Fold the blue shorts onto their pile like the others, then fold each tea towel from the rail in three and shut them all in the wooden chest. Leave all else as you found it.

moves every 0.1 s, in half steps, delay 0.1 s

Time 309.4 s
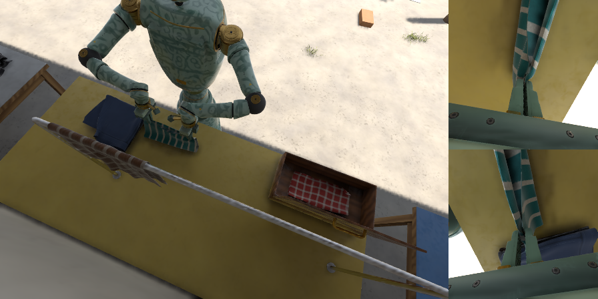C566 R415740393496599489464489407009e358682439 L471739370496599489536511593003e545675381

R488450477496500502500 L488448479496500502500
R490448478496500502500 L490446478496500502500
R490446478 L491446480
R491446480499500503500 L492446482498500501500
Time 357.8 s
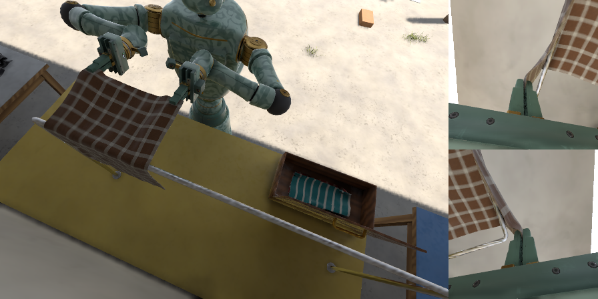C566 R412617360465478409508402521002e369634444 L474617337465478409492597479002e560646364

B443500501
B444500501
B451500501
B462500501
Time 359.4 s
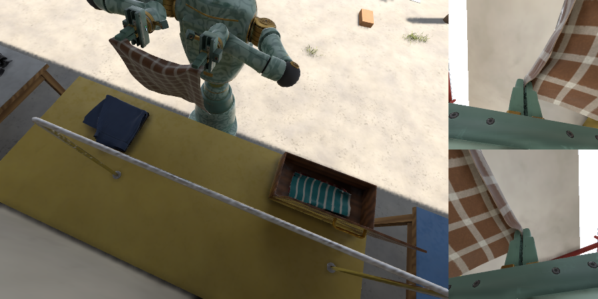C566 R424616390465477409508403521002e381634474 L486616367465477409492597479002e572646395

hold
hold
hold
hold
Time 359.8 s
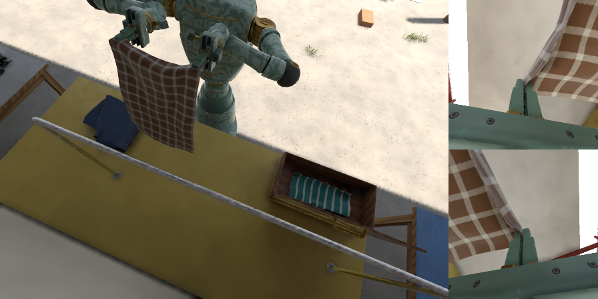C566 R424616390465477409508403521002e381634474 L486616367465477409492597479002e572646395

hold
hold
hold
hold
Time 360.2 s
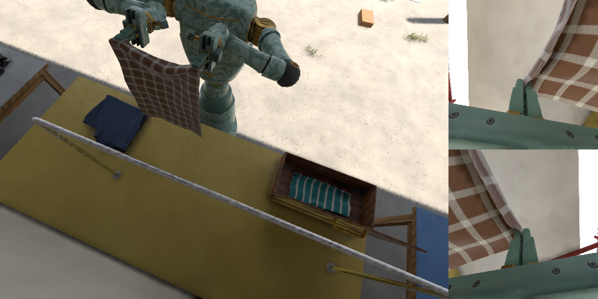C566 R424616390465477409508403521002e381634475 L486616367465477409492597479002e572646395

hold
hold
hold
hold
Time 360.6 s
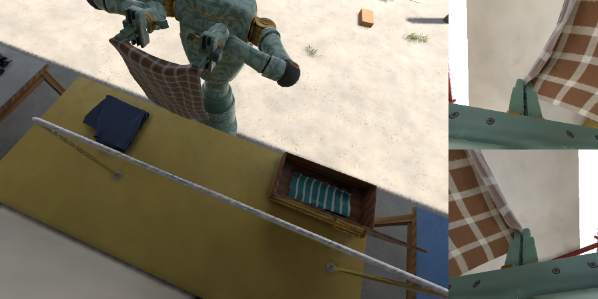C566 R424616390465477409508403521002e381634475 L486616367465477409492597479002e572646395

hold
hold
hold
hold
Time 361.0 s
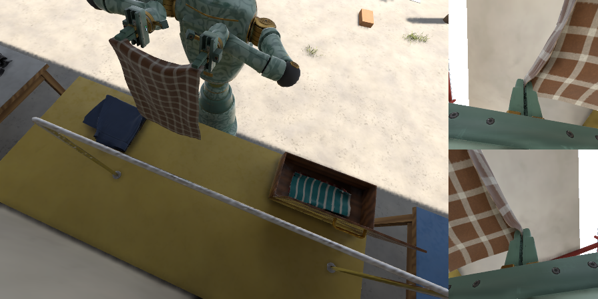C566 R424616390465477409508403521002e381634475 L486616367465477409492597479002e572646395

hold
hold
hold
hold
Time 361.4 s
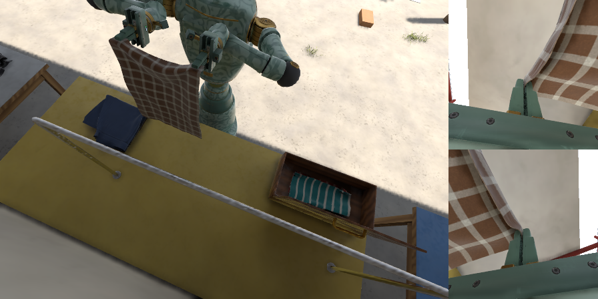C566 R424616390465477409508403521002e381634475 L486616367465477409492597479002e572646395

hold
hold
hold
hold
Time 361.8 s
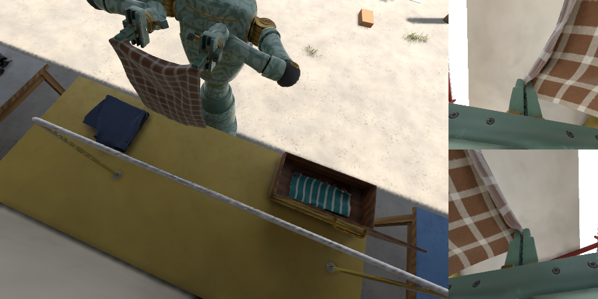C566 R424616390465477409508403521002e381634475 L486616367465477409492597479002e572646395

hold
hold
hold
hold
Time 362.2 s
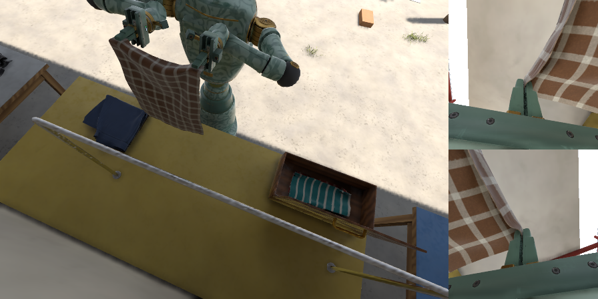C566 R424616390465477409508403521002e381634475 L486616367465477409492597479002e572646395

hold
hold
hold
hold
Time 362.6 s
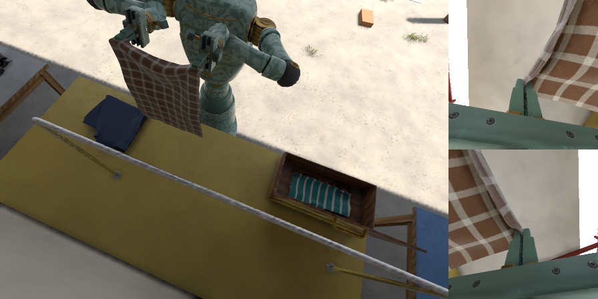C566 R424616390465477409508403521002e381634475 L486616367465477409492597479002e572646395

hold
hold
hold
hold
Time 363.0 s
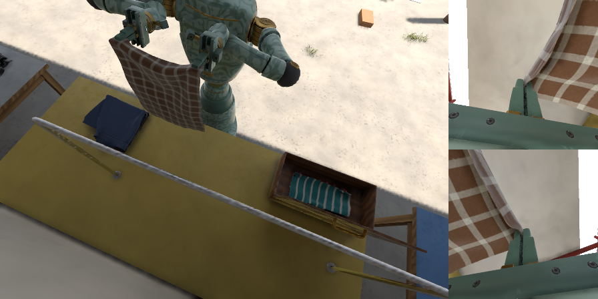C566 R424616390465477409508403521002e381634475 L486616367465477409492597479002e572646395

hold
hold
hold
hold
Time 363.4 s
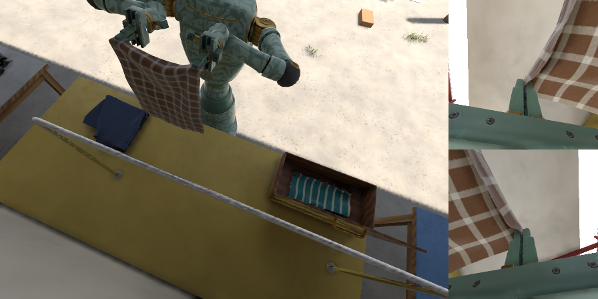C566 R424616390465477409508403521002e381634475 L486616367465477409492597479002e572646395

hold
hold
hold
hold
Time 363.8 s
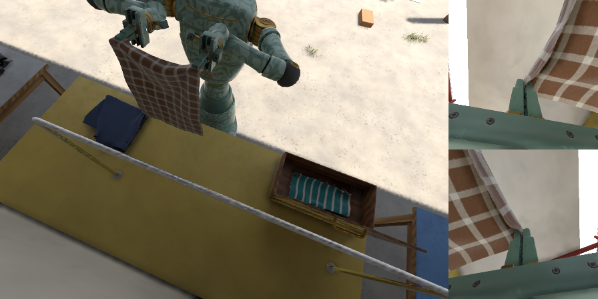C566 R424616390465477409508403521002e381634475 L486616367465477409492597479002e572646395

hold
hold
B502502500
B505506500
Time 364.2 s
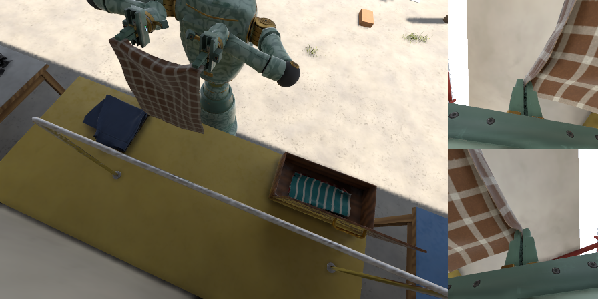C566 R424616390465477409508403521002e381634475 L486616367465477409492597479002e572646395

B510510500
B514515500
B517519500
B520522500
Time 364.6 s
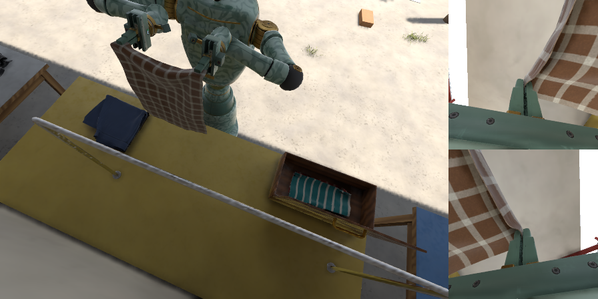C566 R427616385465477409508403521002e383634470 L489616361465477409492597479002e574646390

B522524500
B524526500
B526528500
B527529500
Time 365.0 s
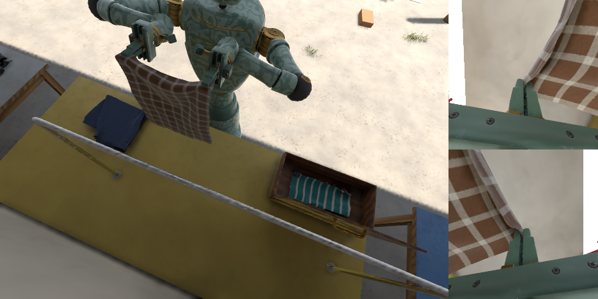C566 R434616372465477409508403521002e389634458 L495616349465477409492597479002e580646379

B527529499
B527528499
B526528500
B524526500
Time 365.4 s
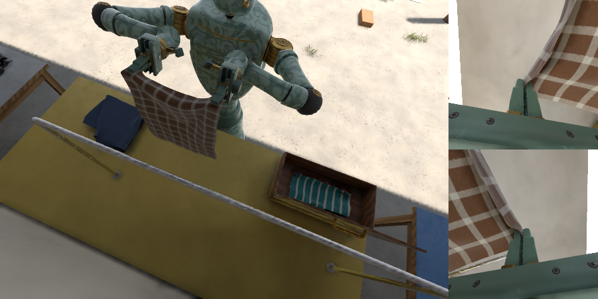C566 R441616357465477409508403521002e396634443 L503616334465477409492597479002e587646364

B521523500
B519520500
B516517500
B512513500
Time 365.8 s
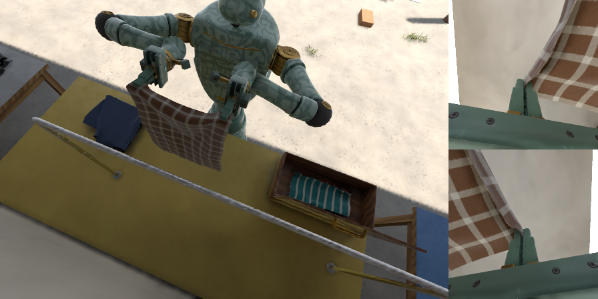C566 R446616347465478409508403521002e402634431 L508616323465477409492597479002e593646351

B508509500
hold
hold
hold
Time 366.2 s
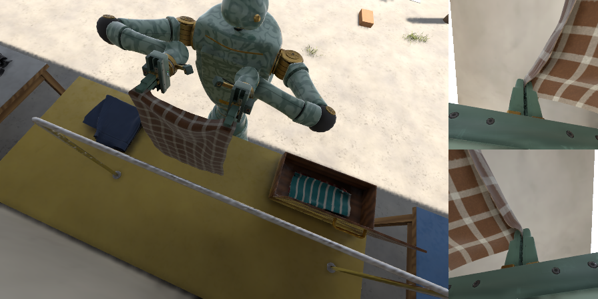C566 R448616342465478409508403521002e405634426 L510616318465477409492597479002e596646347

hold
hold
hold
hold
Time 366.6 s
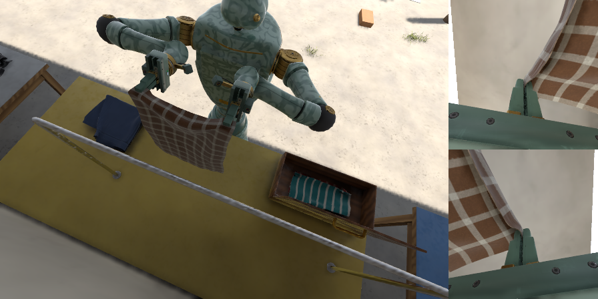C566 R448616342465478409508403521002e404634426 L510616319465477409492597479002e596646347

hold
hold
hold
hold
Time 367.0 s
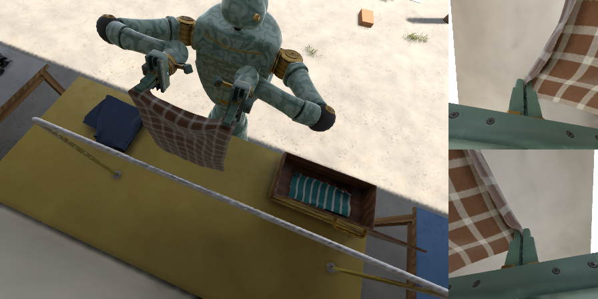C566 R448616342465477409508403521002e404634426 L510616319465477409492597479002e596646347

hold
hold
hold
hold
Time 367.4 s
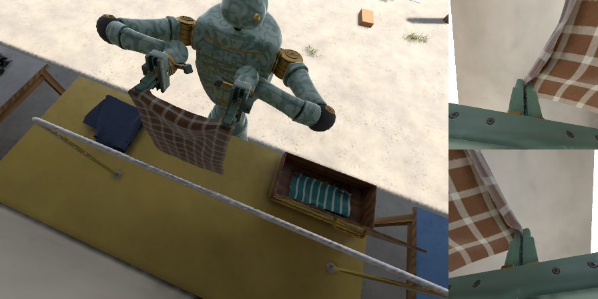C566 R448616342465477409508403521002e404634426 L510616319465477409492597479002e596646347

hold
hold
R498504496502500499500 L498504496502500499500
R496512491504500498500 L498512490504500498500
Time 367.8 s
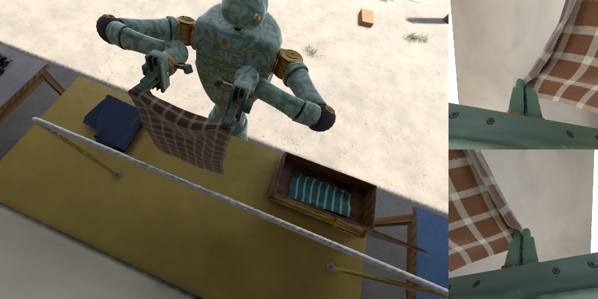C566 R448616342465478409508403521002e404634426 L510616319465477409492597479002e596646347

R493522484505500498500 L494522481505500498500
R490528478507500497500 L493530475507500497500
R488536473512500497500 L491536469509500496500
R486540469512500497500 L490540467511500495500
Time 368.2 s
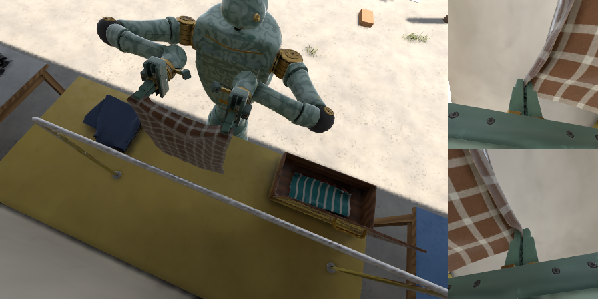C566 R446621338465482408506402516002e404636425 L509621314465482408494598483002e596648346

R485542467511500495500 L489544465514500496500
R487544466511500495500 L489544465514500496500
R488544468514500496500e503506492 L489544465511500495500e502504499
R488544468514500496500e504504494 L488544468511502495500e500506500
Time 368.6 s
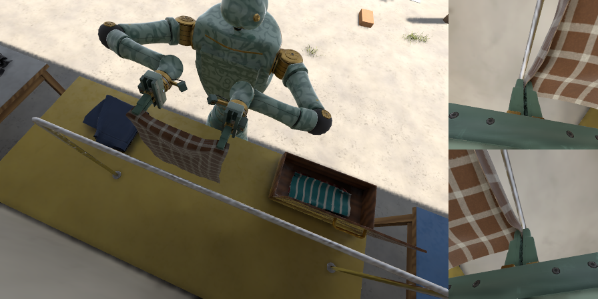C566 R443630331464491407503400508002e404639424 L506630307465492407497600493002e595651346

R486542469515500494500 L489544470515500494500
R488546468516500493500 L488546468517500495500
R488546468517500495500 L488546468517500495500
R489546470517500495500 L489546470516500493500
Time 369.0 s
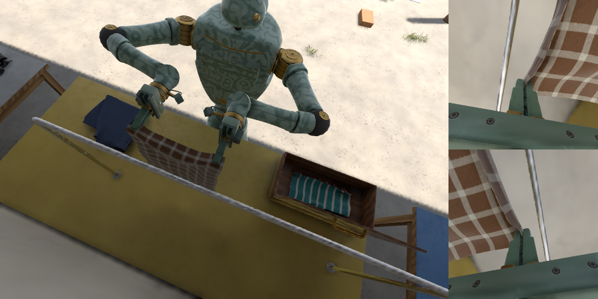C566 R441639325464502407499400498002e405640422 L504639301464501407500600501002e594652345

R490542474516500493500 L490542474516500493500
R490536478515500494500 L490536478515500494500
R493528484511498495500 L493526484512500497500
R495518489 L495518489507500497500
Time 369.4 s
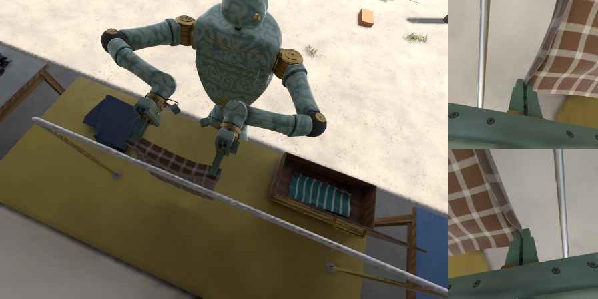C566 R438648318464515408495401486002e407642419 L501648294465515408505599514002e592654345

R498508496504500498500 L498508496
R502502499 L500502500
hold
hold
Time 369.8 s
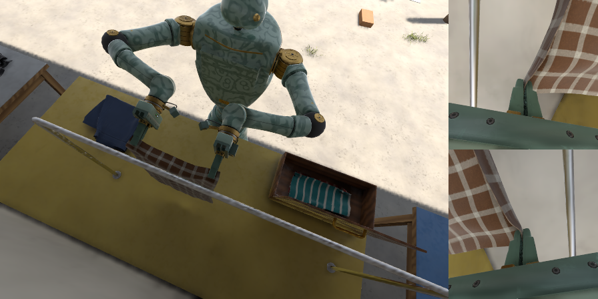C566 R438650317465518408493402484002e407643419 L501650293465517408506598516002e591655345

hold
R499498503
hold
hold
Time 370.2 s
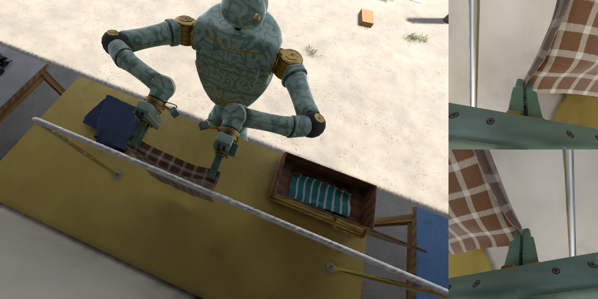C566 R438650317465518408493402484002e407643418 L501650293465517408506598516002e591655345

hold
hold
hold
hold
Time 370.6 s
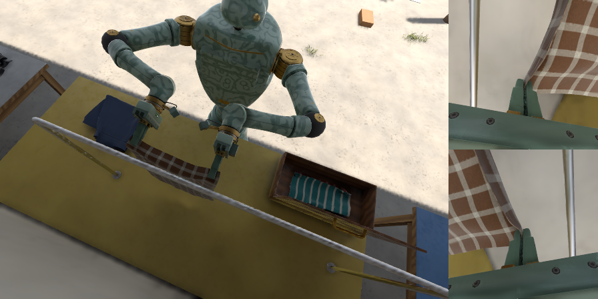C566 R438650317465518408493402484002e407643419 L501650293465517408506598516002e591655345

hold
R502508504502500499500e500496500 L502510505503500501500
R503520507506500499500e496498502 L504520509506500499500
R506532515510500498500e497502503 L506532515509500496500e509504500
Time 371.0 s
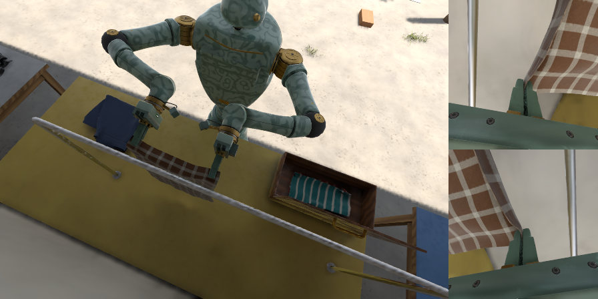C566 R438652317465519408493402483002e407643419 L501652293465518408506598517002e591655345

R508540523511500495500e495506504 L509540520513500494500e509504500
R511544530515500494500 L511542530515500494500e512502501
R515544539517500495500 L515544539517500495500
R517538549517500495500 L519538548517500495500
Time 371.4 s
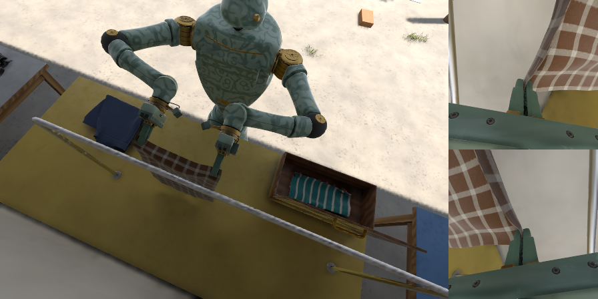C566 R440660322466528410490404474002e406643420 L503660298466528410510596526002e593656345

R520534555519500494500 L520534555518500492500
R521532556518500492500 L521532556518500492500
R520534555516500493500 L522534554516500493500
R519536553517502495500 L521536552517500495500
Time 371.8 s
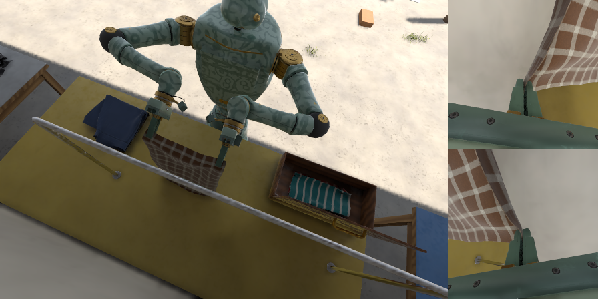C566 R444668333468541415485409462002e404643422 L507668309467541415515591538002e596656345

R520540550517502495500 L518538551517500495500
R520540550517500495500 L520540550516498493500
R517542549517500495500 L519542548518498492500
R517542549518500492500 L517542549518500492500
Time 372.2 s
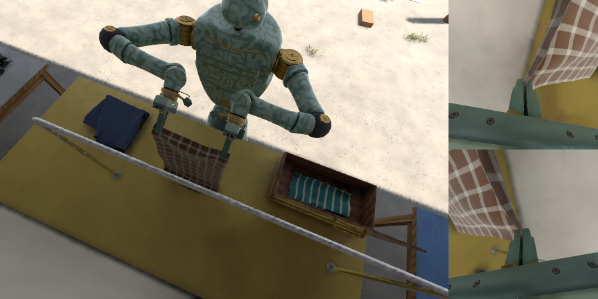C566 R448676344469552420482415451002e403643424 L511676320469552420519586548002e598657346

R519544548518500492500 L517544549519500494500
R518546547521500493500 L518546547519500494500
R518548547521500493500 L518546547520500491500
R518548547521500493500 L518548547520500491500
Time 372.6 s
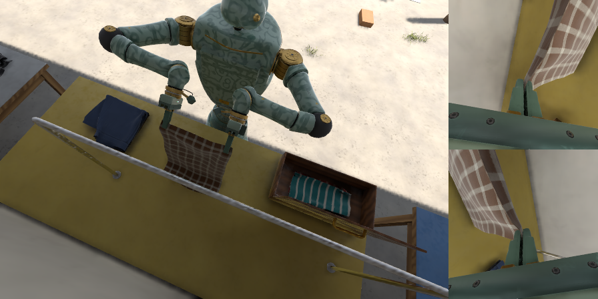C566 R452685354472564428477423440002e403643424 L515686329472563428523577559002e599657346

R517548547521500493500 L517548547521500493500
R516548545521500493500 L518548545521500493500
R518548545520502491500 L518548545520500491500
R518548545520500491500 L518550545520500491500
